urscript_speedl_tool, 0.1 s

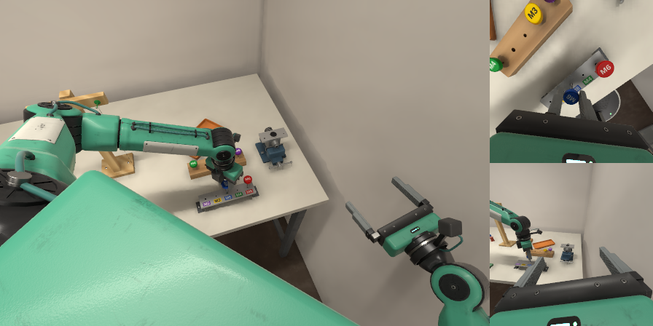R 288 513 281, -37 16 92, 89 -23 40, 110. L -63 753 457, 0 100 0, 83 0 -56, 30. Camera 853, 0 81 58, 100 0 0

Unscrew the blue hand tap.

speedl(in_tool([0.000, 0.000, 0.000, 0.00, 0.00, 0.00]), a=5) # right
rq_move(0) # right
speedl(in_tool([0.001, 0.006, 0.000, -0.01, -0.01, -1.87]), a=5) # left
rq_move(207) # left
